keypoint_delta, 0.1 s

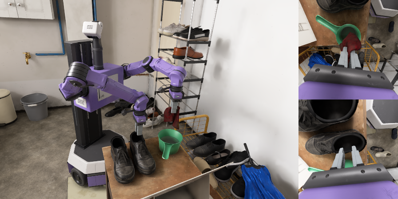R -23 637 884, 0 100 0, -35 0 94, 25. L 169 494 908, 0 100 -1, -14 1 99, 11. Base. Camera 1277, 3 43 90, 100 -6 0

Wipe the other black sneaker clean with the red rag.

R500500500 L500500500500499497499499506 B500500500
